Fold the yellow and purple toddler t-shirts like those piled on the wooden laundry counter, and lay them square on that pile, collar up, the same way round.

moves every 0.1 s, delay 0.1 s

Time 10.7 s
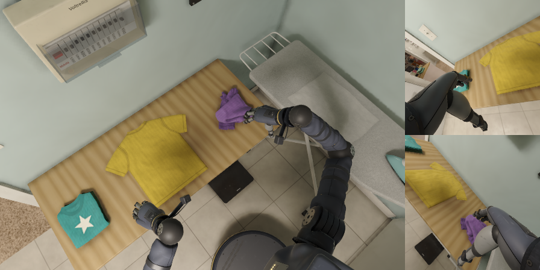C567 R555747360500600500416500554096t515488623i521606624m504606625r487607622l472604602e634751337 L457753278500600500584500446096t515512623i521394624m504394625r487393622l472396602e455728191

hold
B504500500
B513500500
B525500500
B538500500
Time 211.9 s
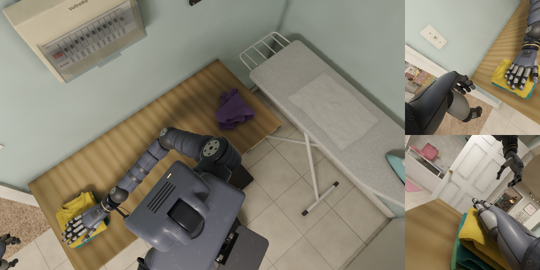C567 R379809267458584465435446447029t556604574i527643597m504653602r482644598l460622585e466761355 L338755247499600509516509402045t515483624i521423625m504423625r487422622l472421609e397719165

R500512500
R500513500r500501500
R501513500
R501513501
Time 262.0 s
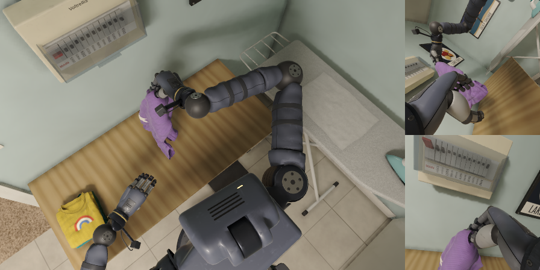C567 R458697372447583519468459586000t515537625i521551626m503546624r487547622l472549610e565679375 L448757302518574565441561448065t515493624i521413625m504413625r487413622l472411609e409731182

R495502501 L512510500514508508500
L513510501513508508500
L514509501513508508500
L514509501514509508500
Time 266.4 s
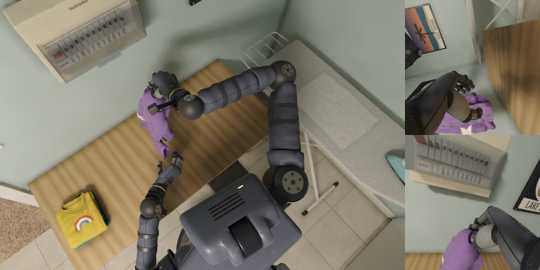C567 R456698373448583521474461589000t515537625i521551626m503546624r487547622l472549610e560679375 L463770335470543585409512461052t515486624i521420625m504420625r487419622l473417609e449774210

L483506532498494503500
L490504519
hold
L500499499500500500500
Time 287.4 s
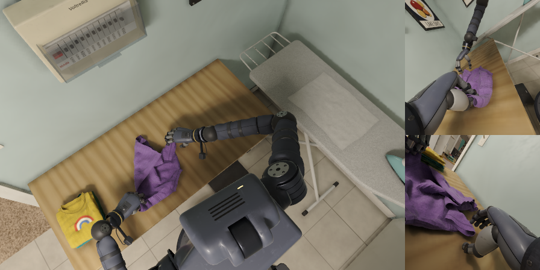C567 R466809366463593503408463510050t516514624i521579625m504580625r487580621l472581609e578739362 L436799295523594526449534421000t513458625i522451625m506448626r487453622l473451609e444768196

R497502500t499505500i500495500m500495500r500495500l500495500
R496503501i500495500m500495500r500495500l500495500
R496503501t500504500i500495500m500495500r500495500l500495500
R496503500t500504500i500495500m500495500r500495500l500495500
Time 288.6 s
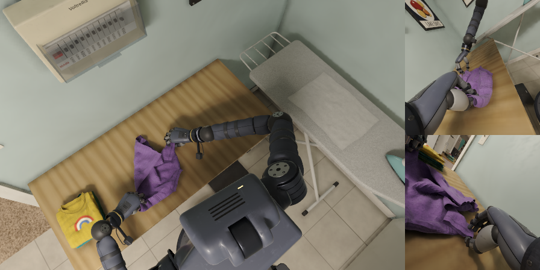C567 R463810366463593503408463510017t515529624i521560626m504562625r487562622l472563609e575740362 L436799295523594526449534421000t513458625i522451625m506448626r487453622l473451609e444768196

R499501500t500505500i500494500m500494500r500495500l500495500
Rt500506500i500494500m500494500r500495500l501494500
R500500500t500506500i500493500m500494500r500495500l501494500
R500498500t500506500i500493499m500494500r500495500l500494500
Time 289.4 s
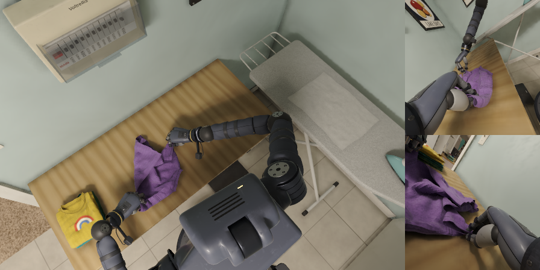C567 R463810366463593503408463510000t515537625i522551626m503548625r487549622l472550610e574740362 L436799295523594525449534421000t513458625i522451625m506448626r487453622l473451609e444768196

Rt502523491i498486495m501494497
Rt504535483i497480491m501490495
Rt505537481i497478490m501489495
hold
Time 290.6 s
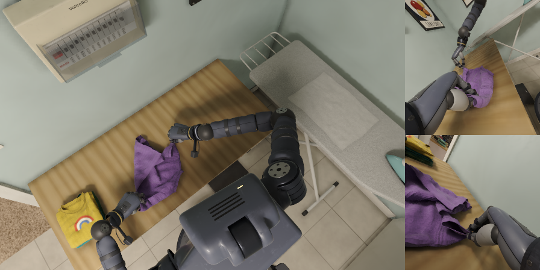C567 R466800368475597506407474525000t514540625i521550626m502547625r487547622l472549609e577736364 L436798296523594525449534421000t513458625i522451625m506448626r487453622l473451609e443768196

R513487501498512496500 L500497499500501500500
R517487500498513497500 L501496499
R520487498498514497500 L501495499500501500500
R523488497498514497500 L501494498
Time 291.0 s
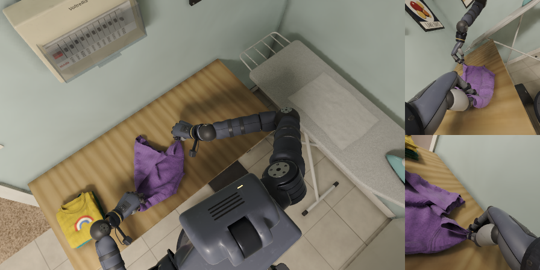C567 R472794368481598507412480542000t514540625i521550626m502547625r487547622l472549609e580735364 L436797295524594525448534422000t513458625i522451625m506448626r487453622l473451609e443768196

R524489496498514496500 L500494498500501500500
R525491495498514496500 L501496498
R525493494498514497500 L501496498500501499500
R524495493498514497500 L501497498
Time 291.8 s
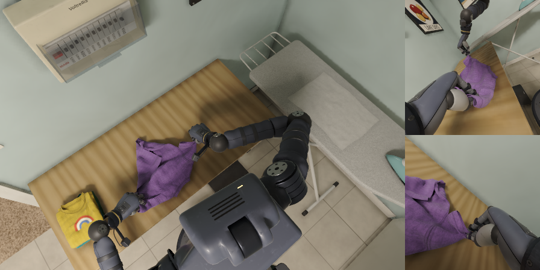C567 R492789363492599508436489576000t514540625i521550626m502547625r487547622l472549609e590735360 L436794294525594524446534423000t513458625i522451625m506448626r487453622l473451609e441767195

R519503490501515500500 L501500497500501500500
R519504490501515500500 L501500497
R518505489501515500500 L502501497500501500500
R518507489501515500500 L502501496
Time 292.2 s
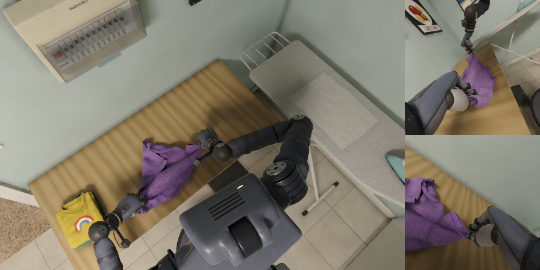C567 R501790359494599511455488588000t514540625i521550626m502547625r487547622l472549609e592737357 L437794292525594524445534424000t513458625i522451625m506448626r487453622l473451609e441766194

R518508488501515500500 L502502496500501500500
R517510488500516500500 L502502496
R515510488500515500500 L502502497500501500500
R510507493501509500500 L500501498
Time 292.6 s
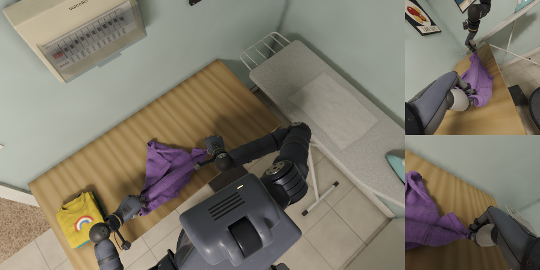C567 R508794354496599513477487596000t514540625i521550626m502547625r487547622l472549609e592743353 L438795291525594524444534425000t513458625i522451625m506448626r487453622l473451609e442766193

L500501499
hold
R500500500
hold
hold
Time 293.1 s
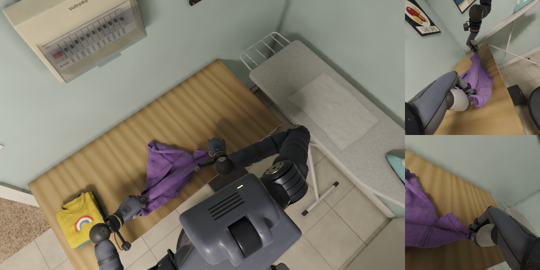C567 R510795353497599514481486597000t514540625i521550626m502547625r487547622l472549609e592746351 L438795290525594524443534425000t513458625i522451625m506448626r487453622l473451609e442766192

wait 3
R506503496497502499500 L503502495
R513506491495503499500e507495500 L507505489500501500500
R515507490494504499500 L509507486500502500500
R514507491494504499500 L508507488
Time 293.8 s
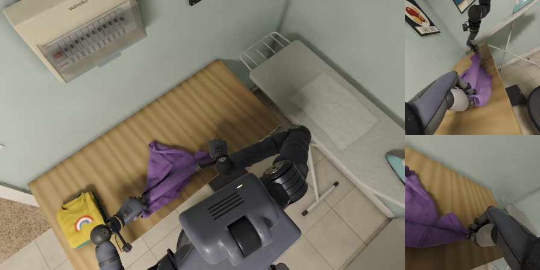C567 R513796351498599510483490598000t514540625i521550626m502547625r487547622l472549609e594745351 L439796288526594523443534425000t513458625i522451625m506448626r487453622l473451609e443765190

R511509492494504499500 L507508490500501500500
R509510493493504499500 L506509491500502500500
R508511495493503499500 L505510491
R507511495494503499500 L505510492500502499500
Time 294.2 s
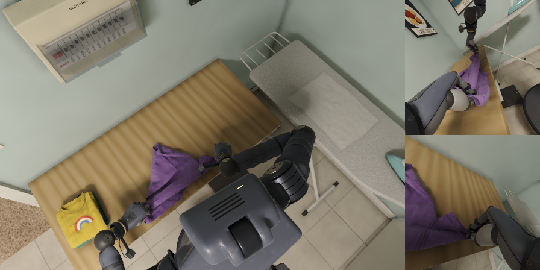C567 R518800347500600501489499599000t514540625i521550626m502547625r487547622l472549609e597744349 L443800284526594523441534427000t513458625i522451625m506448626r487453622l473451609e446764186

R506512495494503499500 L504511493
R505513496494502500500 L503512494500502500500
R504514497494502500500 L503513495
R504514498494502499500 L503513496500501500500
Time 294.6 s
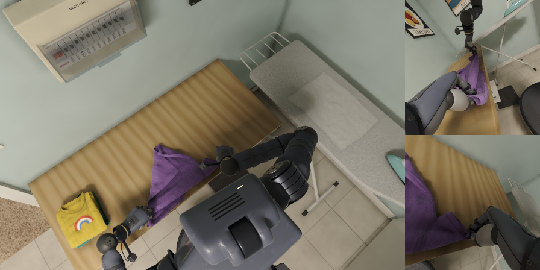C567 R520805345500600491493509599000t514540625i521550626m502547626r487547622l472549609e599744348 L444805281527594522439535428000t513458625i522451625m506448626r487453622l473451609e448764184

R502509499 L501508498
hold
hold
L500500500
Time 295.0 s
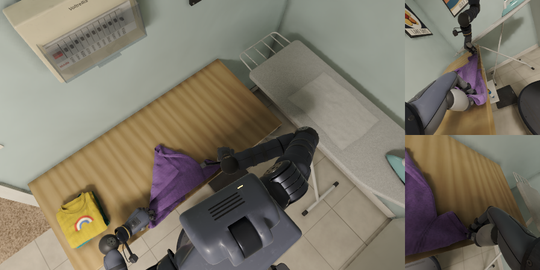C567 R521809344501599486495514599000t514540625i521550626m502547626r487547622l472549609e599744348 L445808280527594522439535429000t513458625i522451625m506448626r487453622l473451609e449764184

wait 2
R500499500t504521490i499490496m502499498r500508501l498507501
Rt501494499i500511501m501517501r499521502l497518502
R500499501t501474500i500527500m500529500r500528501l500529500
R501498502t501471500i499527499m501525500r500525500
R501497503t500478500i499518499m501513499r501513498
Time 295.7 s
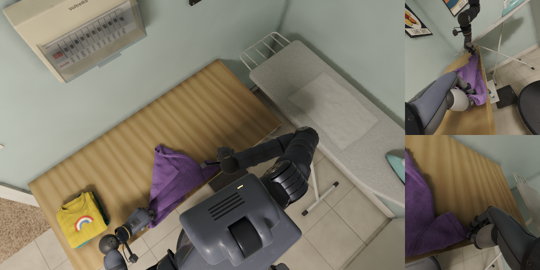C567 R521809344501599486495514599011t515535624i522560626m503562626r486566623l470566611e599744348 L445808280527594522439535429000t513458625i522451625m506448626r487453622l473451609e449764184

R501497503t500492499i499508499m501507499r501505498l501507499
R502495503t500499500i500503500
R502493504m500503500r500501500
R501491505
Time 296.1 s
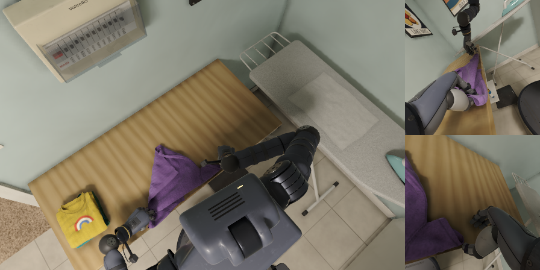C567 R522808345501599486495514599050t515514624i521579625m504578625r488579621l472581610e600742349 L445808280527594522439535429000t513458625i522451625m506448626r487453622l473451609e449764184

R500488506500499500500
R496481506502494501500
R490475505504488501500
R486474504505485501500e497490510
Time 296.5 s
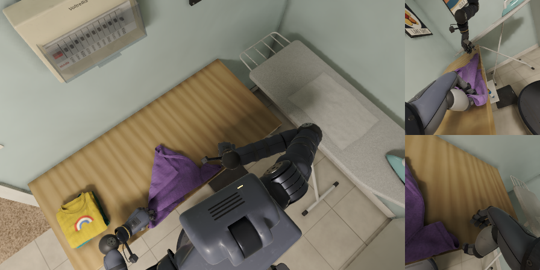C567 R522802348501599487491513599050t515514624i521580625m504579625r487580622l472582609e601739350 L445808280527594522439535429000t513458625i522451625m506448626r487453622l473451609e449764184

R485477504506485501500
R483483504505485502500
R482487504505485502500
R480489504505485503500
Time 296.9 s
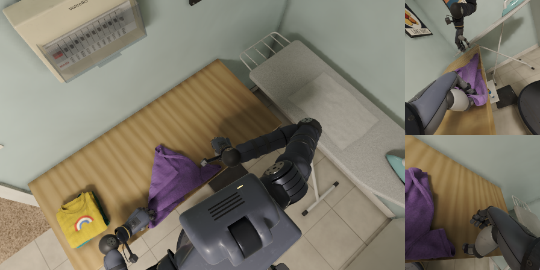C567 R515792350501600495469505595050t515514624i521580625m504579625r487580622l472582609e600736354 L445808280527594522439535429000t513458625i522451625m506448626r487453622l473451609e449764184

R478490503504485503500
R476491503504485503500
R475492502504485503500
R473493502504485503500
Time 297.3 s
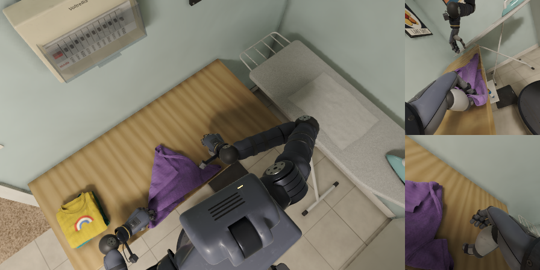C567 R506788352497600502448497586050t515514624i521580625m504579625r487580622l472582609e597735356 L445808280527594522439535429000t513458625i522451625m506448626r487453622l473451609e449764184

R471494502505485503500
R469497501505485503500e485502507
R470498501504486503500
R481498501502491502500
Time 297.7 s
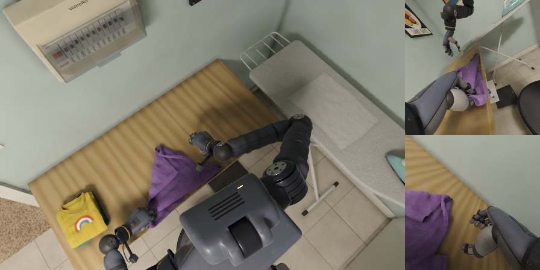C567 R493785353492599508431489571050t515514624i521580625m504579625r487580622l472582609e591737358 L445808280527594522439535429000t513458625i522451625m506448626r487453622l473451609e449764184

hold
R500500499500500501500
hold
hold
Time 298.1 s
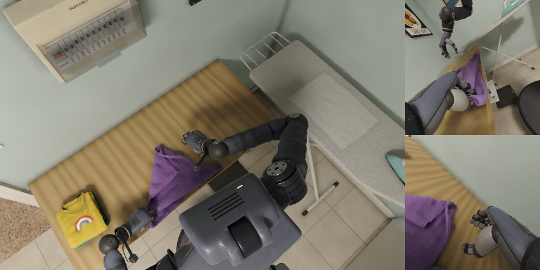C567 R488785353490599509425487565050t515514624i521580625m504579625r487580622l472582609e588737359 L445808280527594522439535429000t513458625i522451625m506448626r487453622l473451609e449764184

R489500500500494500500t500505500i500496500m500496500r500496500l500497500
R479500500500488499500i500495500m500495500r500495500l500496500
R475500501500486498500t500502500i500499500m501500500l500495500
R475501500499485499500t500508499i500496500m500499500
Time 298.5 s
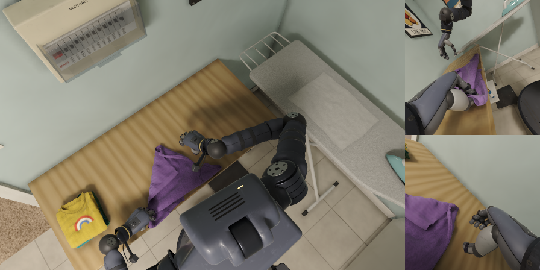C567 R484785353489599508420487559044t515517624i521577625m504576625r487577622l472580609e586737360 L445808280527594522439535429000t513458625i522451625m506448626r487453622l473451609e449764184

R477501500499485499500t500501500i500498500m500499500
R478501500499486499500t500505500i500496500m500497500
R479501500500486499500t500498500i500501500
R480503500500486499500t500498500i500501500
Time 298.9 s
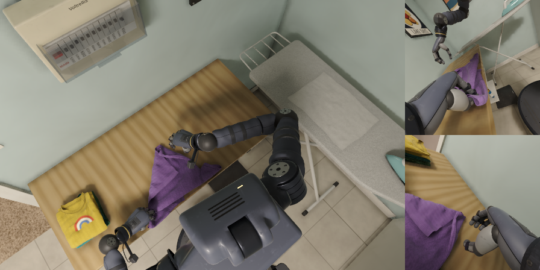C567 R473786353490599505409489540038t515521624i521574625m504575625r487575622l472577609e578736364 L445808280527594522439535429000t513458625i522451625m506448626r487453622l473451609e449764184

R481503500499486499500
R481503500499486499500
R482504500500486499500
R483504501500486499500
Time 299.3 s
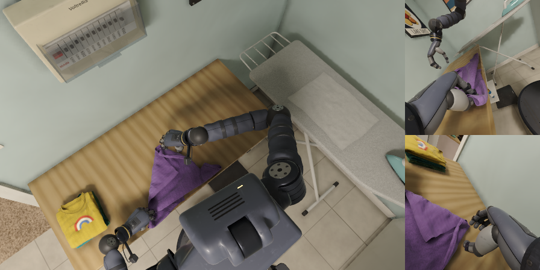C567 R465787352492600502402492520040t515519624i521574625m504574625r487575622l472577609e571734366 L445808280527594522439535429000t513458625i522451625m506448626r487453622l473451609e449764184

R484504501499486499500
R484505501499486498500e480488508
R484508501500486497500
R484512501501486497500
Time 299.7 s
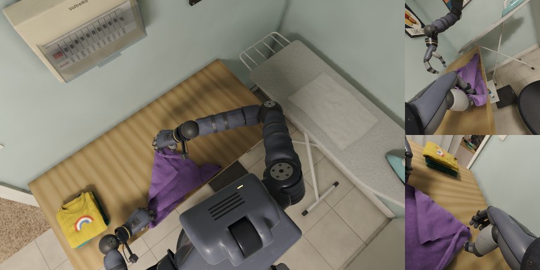C567 R458789353494600500400494499040t515519624i521574625m504574625r487575622l472577609e562730369 L445808280527594522439535429000t513458625i522451625m506448626r487453622l473451609e449764184

R485518500500486497500
R488523501500486497500
R494529501501487498500
R499531501501489499500
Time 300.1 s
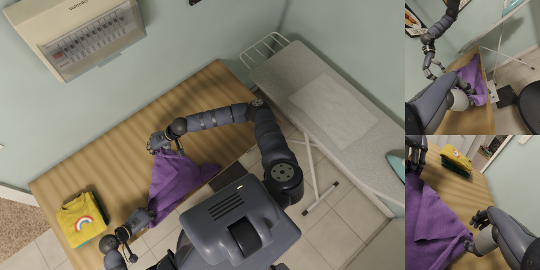C567 R451797353499600499403499478040t515519624i521574625m504574625r487575622l472577609e551729369 L445808280527594522439535429000t513458625i522451625m506448626r487453622l473451609e449764184

R502522500
R501508501500498500500
hold
hold
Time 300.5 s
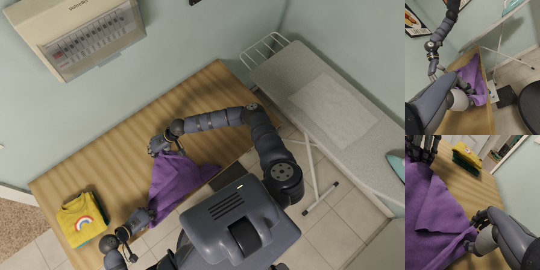C567 R451806354500600500405500468040t515519624i521574625m504574625r487575622l472577609e548733367 L445808280527594522439535429000t513458625i522451625m506448626r487453622l473451609e449764184

Rt500504500i500496500m500496500r500496500l501496500
R501501500i500495500m500495500r500495500
R502502500t500504500i500495500m500495500r500495500l500496500
R502502501t500504500i500495500m500495500r500495500l500496500
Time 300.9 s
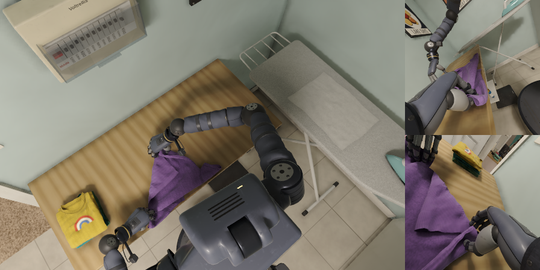C567 R451806354500600500405500468034t515522624i521571625m504571625r487572622l473574609e548733367 L445808280527594522439535429000t513458625i522451625m506448626r487453622l473451609e449764184

Ri500495500m500495500r500495500l500496500
Rt500503500i500495500m500495500r500495500l500495500
R501500500t500503500i500495500m500495500r500495500l500495500
Rt500504500i500495500m500495500r500495500l500495500
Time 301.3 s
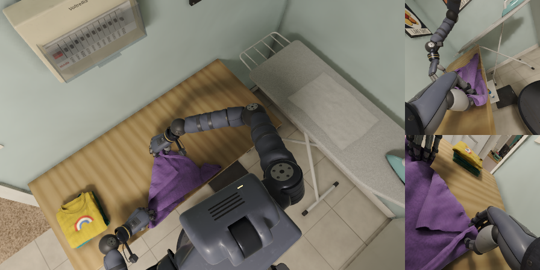C567 R452806354500600500405500468024t515526624i521565625m504565625r487566622l472569609e549733367 L445808280527594522439535429000t513458625i522451625m506448626r487453622l473451609e449764184

R501500501t500504500i500495500m500495500r500495500l500494500
R501500501t500504500i500494500m500495500r500495500l500494500
Rt500504500i500494500m500495500r500494500l500494500
R501500500t500504500i500494500m500495500r500494500l500494500
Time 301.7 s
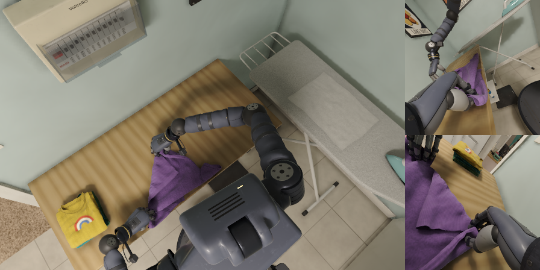C567 R452806354500600500405500468014t515530624i521559626m504559625r487560622l472562610e549733367 L445808280527594522439535429000t513458625i522451625m506448626r487453622l473451609e449764184

Rt500504500i500494500m500495500r500494500l500494500
Rt500504500i500494499m500495500r500494500l500494500
Rt500504500i500493499m500495500r500494500l500494500
Rt500505500m500495500r500494500l501495500
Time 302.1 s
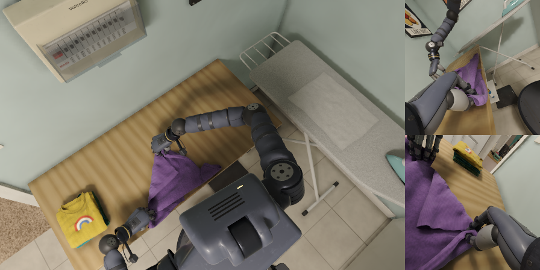C567 R452806354500600500405500468003t515534624i521552626m504552625r487552622l472554610e549733367 L445808280527594522439535429000t513458625i522451625m506448626r487453622l473451609e449764184

Rt500505500i500496499m500495500
Rt500507500
Rt500508497m500497498
Rt502522492i498488495m500493496
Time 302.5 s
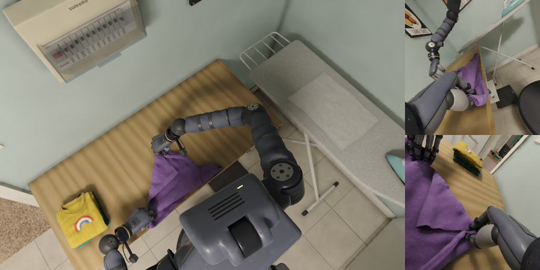C567 R452806354500600500405500468000t515535626i522550626m504549627r487547622l473549610e549733367 L445808280527594522439535429000t513458625i522451625m506448626r487453622l473451609e449764184

Rt503534484i497481491m501490494
Rt504537482i497479490m501489494
R501496501
R503487505500500502500
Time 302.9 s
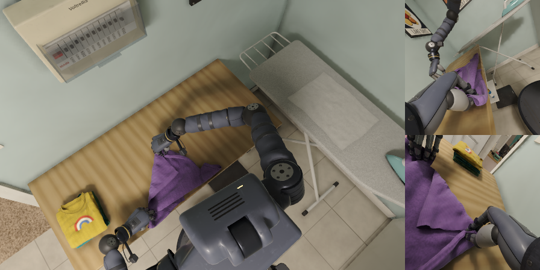C567 R453806354500600500405500468000t516537625i522550626m508549627r487546622l473549610e549733367 L445808280527594522439535429000t513458625i522451625m506448626r487453622l473451609e449764184

R505481511499500504500
R507481515498500504500
R509485518498499504500
R511490520498498505500
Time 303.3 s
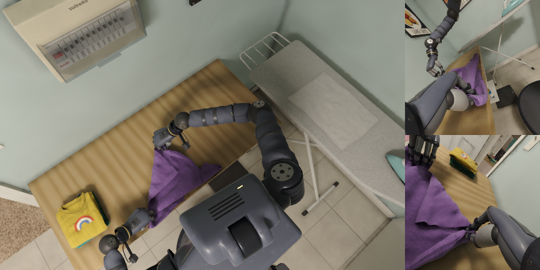C567 R455799359495600498406495467000t517537625i522550626m508549627r487546622l473549610e554730369 L445808280527594522439535429000t513458625i522451625m506448626r487453622l473451609e449764184

R512494522498498505500e516498501
R513496522498498505500
R513498522499498505500
R514502522499498504500
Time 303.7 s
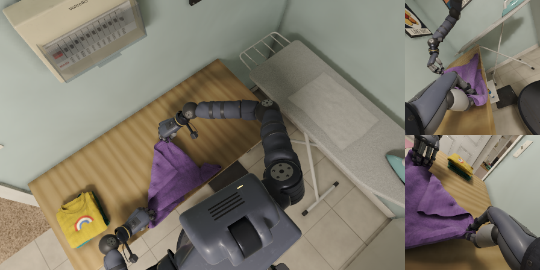C567 R460796368488599495407487465000t517537625i522550626m508549627r487546622l473549610e561730369 L445808280527594522439535429000t513458625i522451625m506448626r487453622l473451609e449764184

R514504521498497504500
R513506521498496504500
R511506518499497503500
R506504509
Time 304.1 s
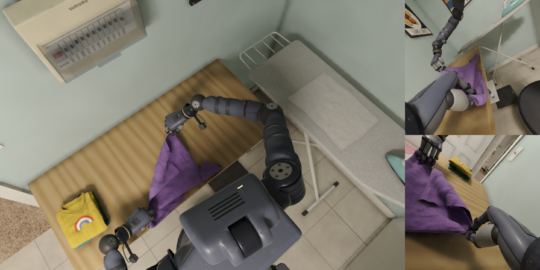C567 R465798377482598492410480461000t517537625i522550626m508550627r487546622l473549610e565733368 L445808280527594522439535429000t513458625i522451625m506448626r487452622l473451609e449764184

R501501503500500501500
R500500500
hold
hold
hold
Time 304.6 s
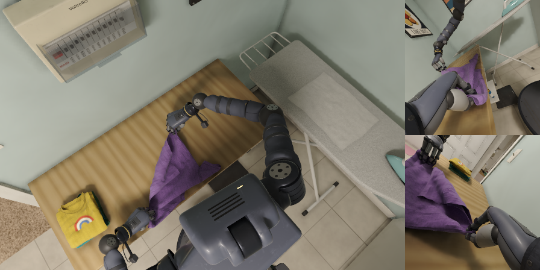C567 R466799378481598491411479461000t517537625i522550626m509550627r487546622l473549610e565734367 L445808280527594522439535429000t513458625i522451625m506448626r487452623l473451609e449764184

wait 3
Le483490494
Le468480489
Le463475489
L500500499500500500500e464475492
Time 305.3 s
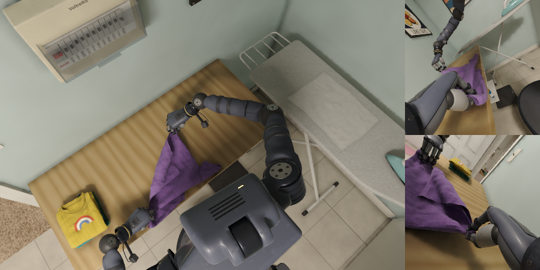C567 R466799378481598491411479461000t517537625i522550626m509550627r487546622l473549610e565734367 L445808280527594522438534429000t513458625i522451625m506448626r487452623l473451609e442760182

Le465475496
Le466475499
Le468475501
Le471476503
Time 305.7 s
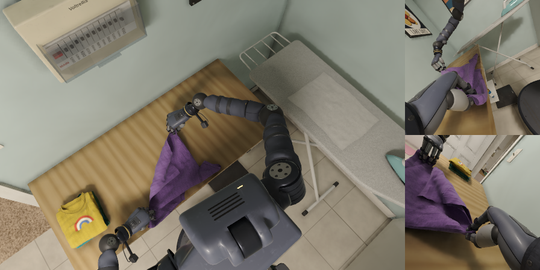C567 R466799378481598491410479461000t517537625i522550626m509550627r487546622l473549610e565734367 L445808280527594522438534429000t513458625i522451625m506448626r487452623l473451609e427750180

Le474477505
Le476479507
Le479481507
Le481482508
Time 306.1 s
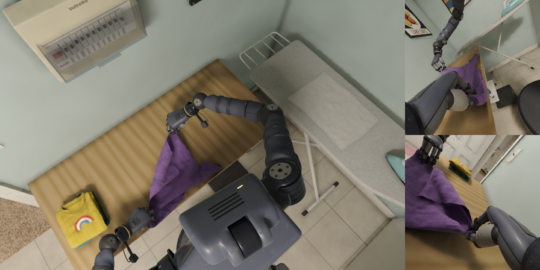C567 R466799378481598491410479461000t517537625i522550626m509550627r487546622l473549610e565734367 L445808280527594522438534429000t513458625i522451625m506448626r487452623l473451609e416740182

Le482483509
Le485484508
L499500498t505477489i498511495m499504497r500495500l498494501
L498500498t503502498i500489502m498489500r499482501l497484502
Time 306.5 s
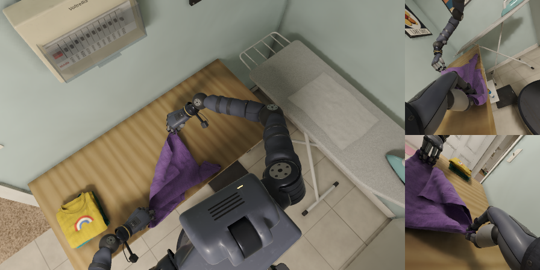C567 R466799378481598491410479461000t517537625i522550626m509550627r487546622l473549610e565734367 L445808280527594522438534429000t513458625i522451625m506448626r487452623l473451609e408733186

L498500497t502522500i500474502m498477501r499472501l499477501
L497499497t503526500i500475500m499481499r501481499l501478499
L497498497t501524501i499482499m500487499
L496496497t500510500i500492498m500494499r501495498l501492499
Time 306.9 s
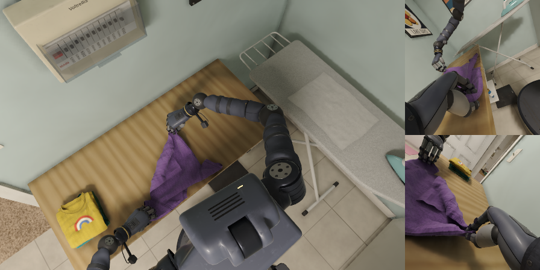C567 R466799379481598492410479461000t517537625i522550626m508550627r487546622l473549610e565734367 L444808279527594522438534429029t515474624i521430627m504429626r486427623l471429611e408732185

L495495497t500502500i500497499r500497499
L494493496
L494490496
L493487497500499500500
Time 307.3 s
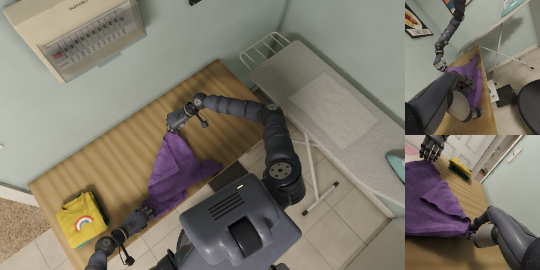C567 R466799379481598491410479461000t517537625i522550626m508550627r487546622l473549610e565734367 L442806277527594522438534429046t515484624i521423625m504423625r487423622l472421610e408730184

L494483501498494501500
L497479506497488502500
L500477510497484502500
L501479511497484502500
